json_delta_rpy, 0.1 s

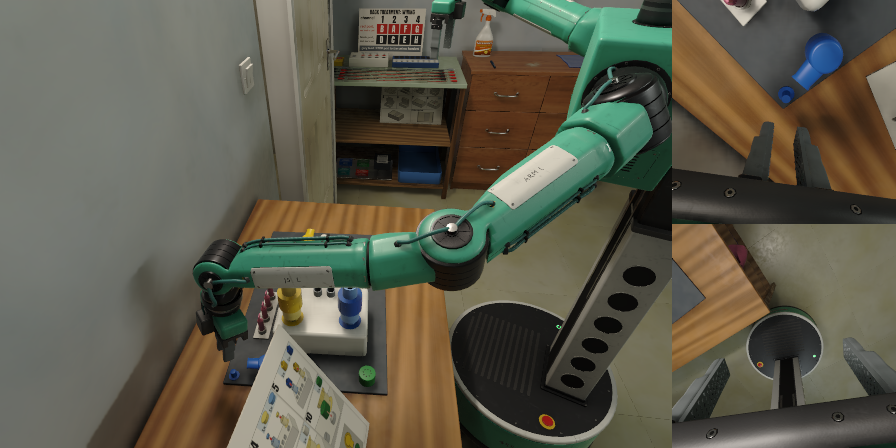R 495 -80 475, 0 0 -100, 0 -100 0, 110. L 616 762 103, 8 15 -99, -89 45 0, 20. Base. Camera 197 1049 764, 39 -68 -62, -88 -48 -2

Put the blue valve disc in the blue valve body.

{"left": {"position": {"x": 0.2, "y": 0.2, "z": -0.8}}}
